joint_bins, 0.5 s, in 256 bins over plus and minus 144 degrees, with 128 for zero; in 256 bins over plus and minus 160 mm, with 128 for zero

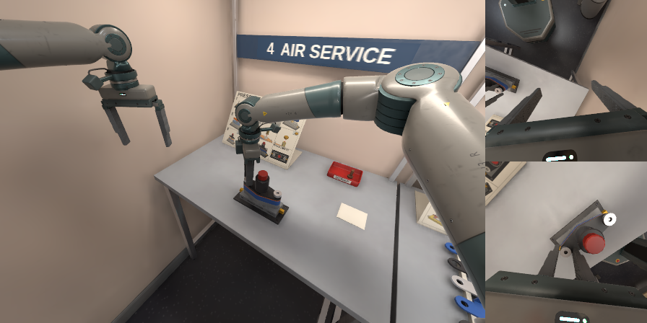R joints 108 9 -113 84 -70 73 148, 635 19 951, 0 0 -100, -98 -19 0, 34. L joints 130 46 -122 93 117 -88 38, 611 344 1112, 0 0 -100, 0 100 0, 128. Torso joints 664. Base. Camera 143 8 1403, 79 5 -60, 7 -100 0

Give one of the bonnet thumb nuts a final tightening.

129 128 129 128 129 129 127 67 128 128 128 128 128 128 128 255 128 128 128 128
